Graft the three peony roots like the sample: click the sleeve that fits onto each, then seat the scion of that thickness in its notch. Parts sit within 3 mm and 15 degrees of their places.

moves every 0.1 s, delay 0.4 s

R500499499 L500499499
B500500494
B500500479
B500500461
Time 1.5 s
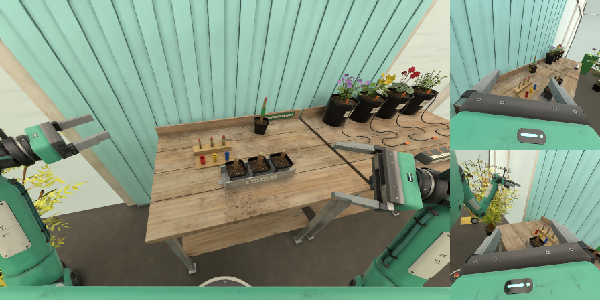C544 R566566305407507535531463588110e605647251 L416560339564507577577502436110e388638255

B500500450
B500500450
B500500460
B500500478
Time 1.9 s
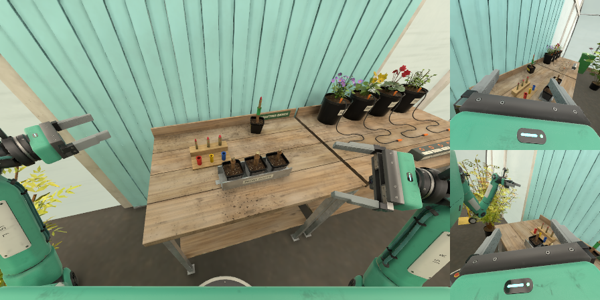C544 R566565306407507535531463588110e605647253 L416560339564507577577502436110e388638253

hold
hold
hold
hold
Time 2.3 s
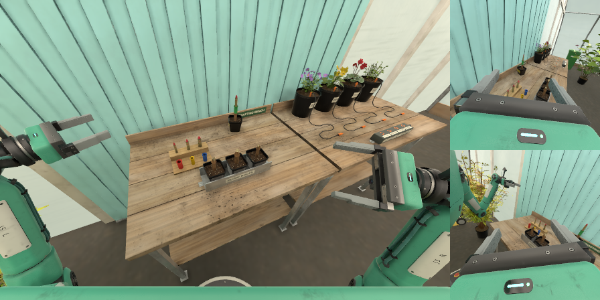C544 R566566305407507536531463588110e605647252 L416560339564507577577502436110e387638254

hold
L501499499
L503499501499501500500
L507499503498502499500
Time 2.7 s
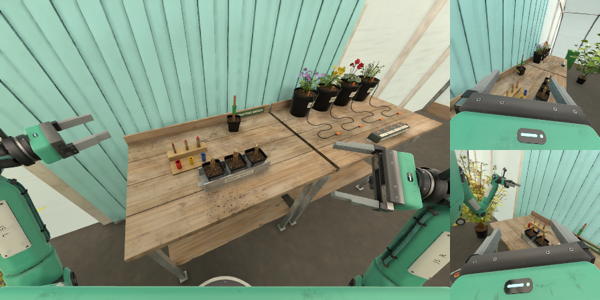C544 R566565306407507535531463588110e605647252 L416560339564507577577502436110e388638255

L512498506498503499500
L516498509497504499500
L521498512495505499500
L525499513493505498500e498491521
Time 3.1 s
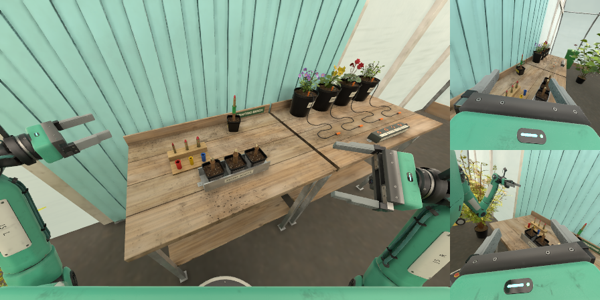C544 R566565306407507535531463588110e605647252 L417560340565508576576501435110e388638256

L529499514492506499500e499490524
L533500515491507499500e498487526
L536501516490506500500e496484526
L539503516489506501500e495481527
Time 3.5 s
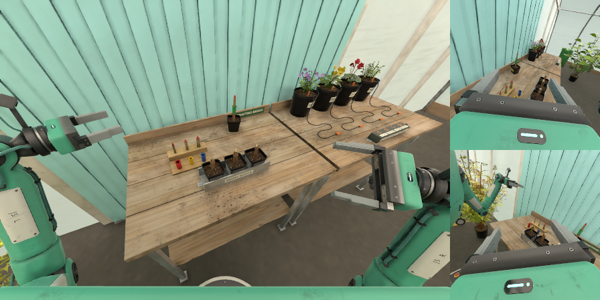C544 R566565306407507535531463588110e605647252 L425560345569511571572496431110e386636261

L540504515488506503500e495478529
L541507515487505504500e495476529
L540511514487504505500e495474528
L538514513486502506500e494473527
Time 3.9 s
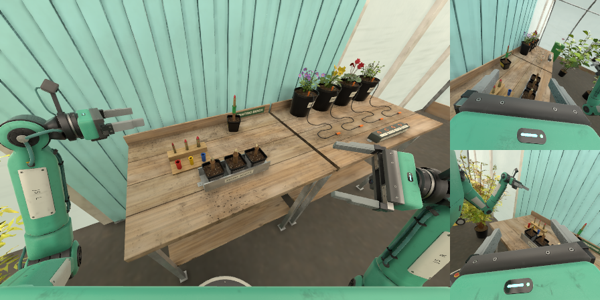C544 R566565305407507536531463588110e605647251 L440560352576520562565485426110e385630271

L536517512485500508500e494470527
L532521512486498510500e494468525
L527524512486497510500e494467523
L520527512486495511500e494466521
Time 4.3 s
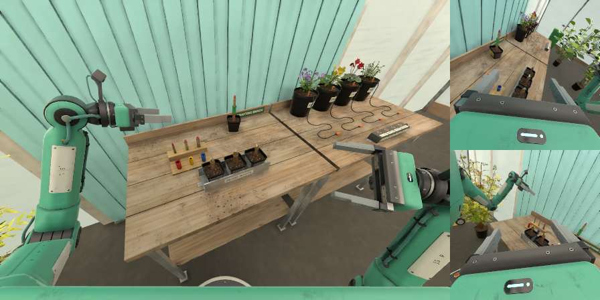C544 R566566305407507536531463588110e605647251 L457564359578536551561474425110e383620283

L513529513487493512500e494465518
L506530513488491512500e495465516
L500530512489489513500e494465514
L493530513491488513500e493466511
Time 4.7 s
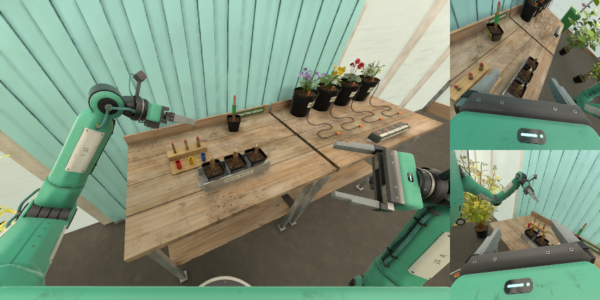C544 R566565305407507536531463588110e605647251 L471574365570557543567467434110e380606294

L487528513492487512500e494467509
L481526513493487512500e494470506
L476524512494487512500e495471505
L474521511496486511500e495474503
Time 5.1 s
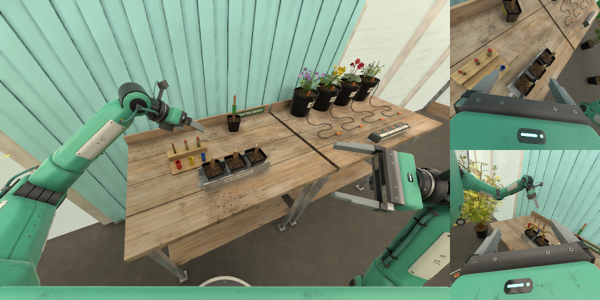C544 R566566305407507536531463588110e605647251 L473588371551576540582471450110e378592301

L473518511497487510500e494476501
L473515509498488508500e496478501
L473512508498489508500e496481500
L475509506499490507500e497483500
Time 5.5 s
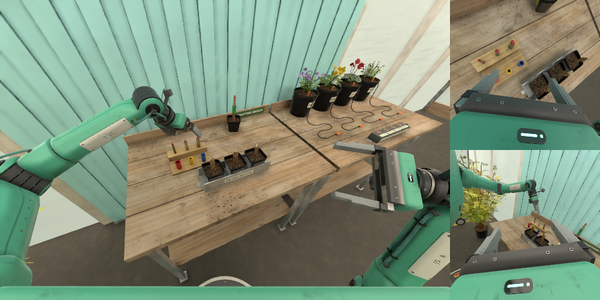C544 R566566305407507535531463588110e605647251 L464599377529587540594483470110e375578304

L478507505499491506500e498487500
L482505504499493504500e499491500
L487503503500495503500e499492500
L492502500500497502500
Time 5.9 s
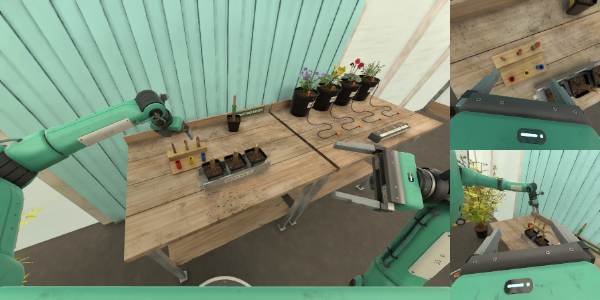C544 R566565305407507535531463588110e605647251 L453606382511591541599494487110e373568304

hold
hold
hold
hold
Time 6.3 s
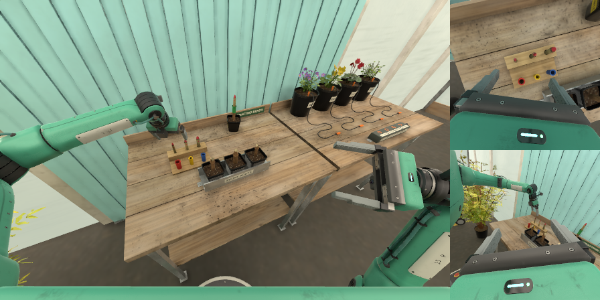C544 R566565305407507535531463588110e605647251 L446608383502591541600499497110e372563303

hold
hold
hold
L501498498
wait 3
L499512499500500500495
L499525500500500500460
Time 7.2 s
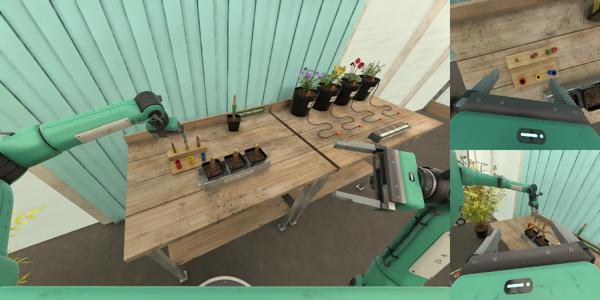C544 R566565305407507535531463588110e606647252 L445608383501591540600500497110e372563303

L499534500501500500460
L500536500501500500464
L500533499
L500526499
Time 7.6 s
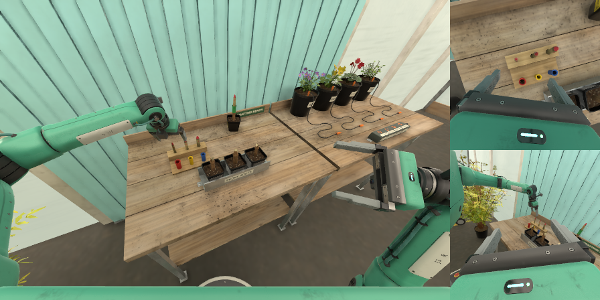C544 R566565305407507535531463588110e605647252 L445611383501592540600500497095e371563303

L500518499
L500511499
hold
hold
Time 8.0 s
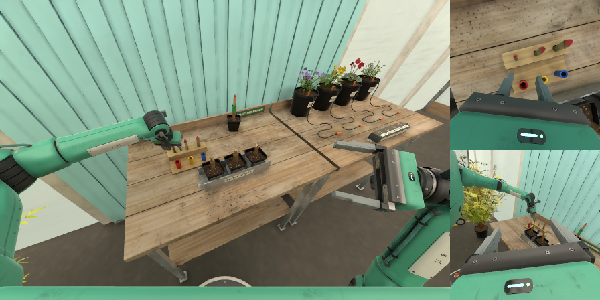C544 R566565305407507535531463588110e606647252 L445626384501591541600500498048e372570303

L500499499
hold
hold
hold
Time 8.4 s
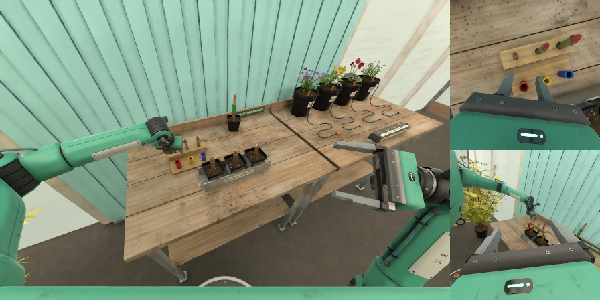C544 R566565305407507535531463588110e606647252 L445631384501591541600500497048e372573303

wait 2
L501508494
L503518490e500506498
L502525490e502509499
L501526493500500500494e502510499
L501523496
L501517498
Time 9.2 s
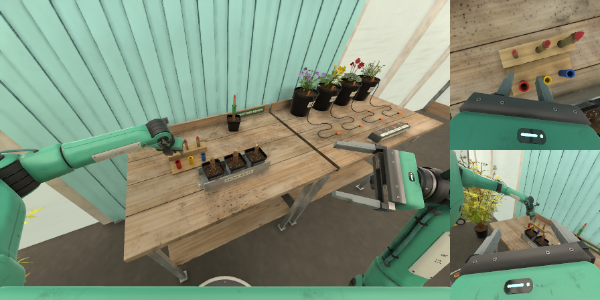C544 R566565305407507535531463588110e606647252 L446633382501591541600500498048e372574302

L500509499
hold
hold
L500499499500500500460
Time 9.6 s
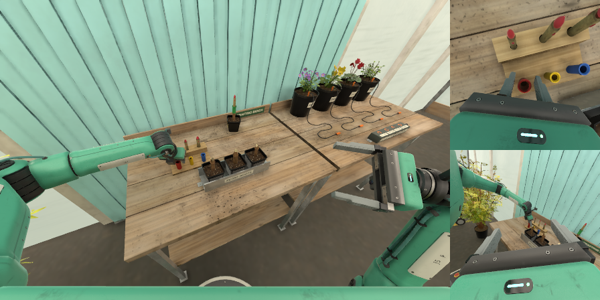C544 R566566305407507535531463588110e605647251 L446644380501591541600500498042e373578302

L500499499500500500460
L500499499500500500469
hold
hold
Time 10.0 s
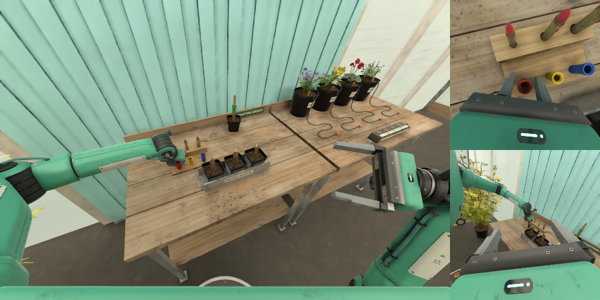C544 R566565305407507535531463588110e605647251 L446646380501591541600500498041e373579302

hold
L501485499
L504471499500501500500
L516463496500504500500
L529461493500507500500
L538463492500508500500e516485518
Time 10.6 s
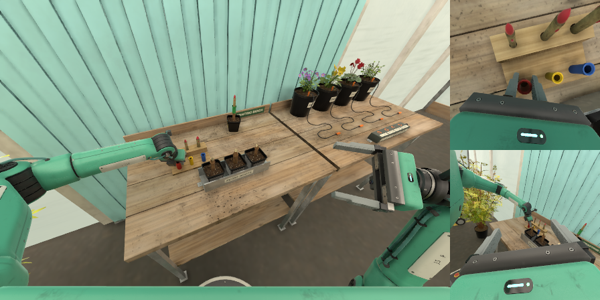C544 R566565305407507535531463588110e605647251 L446646380501591540600500498027e373579302

L542466491500509500500
L543469490500510500500
L544469491500510500500
L546471490500510500500
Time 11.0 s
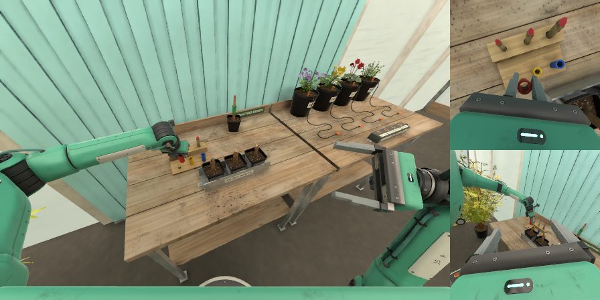C544 R566565305407507535531463588110e605647251 L455630379504591541600500491027e374574304

L546472490500510500500
L547474490500510500500e530486520
L547476490500509500500
L548479489500509500500
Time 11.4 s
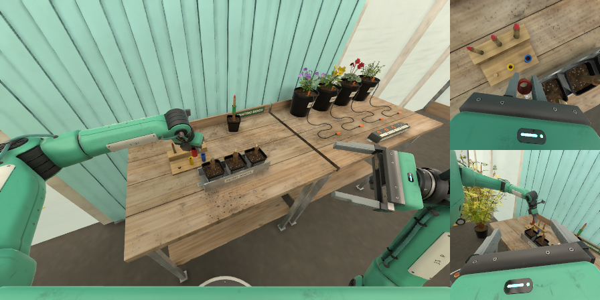C544 R566565305407507535531463588110e605647251 L474617375509591540597500476027e383569312

L547483489500509499500
L542488491501508499500
L534493493501507500500
L523498494500504500500
